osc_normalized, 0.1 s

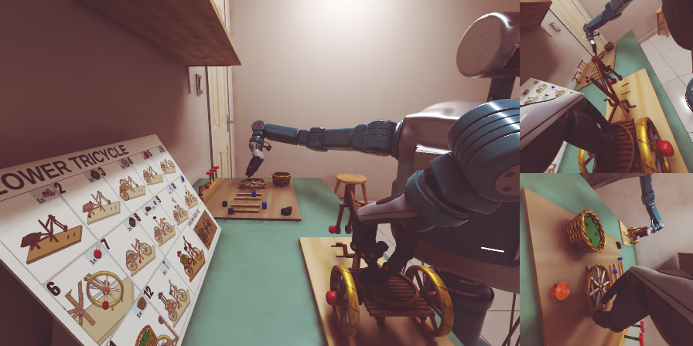R 224 -733 853, 45 -23 -86, 46 89 0, 7, tips 16 31 124, 16 63 125, 6 43 74. L 580 -80 891, 0 -1 -100, 29 96 -1, 0, tips 14 -40 124, 16 -55 125, 6 -44 74. Base. Camera 923 10 1121, -69 -67 -25, -69 72 -1

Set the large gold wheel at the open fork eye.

[0.003, 0.001, -0.035, 0.000, 0.000, 0.000, 0.91, 0.000, 0.023, -0.007, 0.006, -0.024, -0.007, 0.000, 0.000, 0.000, -0.006, -0.001, 0.007, 0.000, 0.000, 0.000, 0.94, 0.000, 0.000, 0.000, 0.000, 0.000, 0.000, 0.000, 0.000, 0.000, 0.000, 0.000, 0.000]
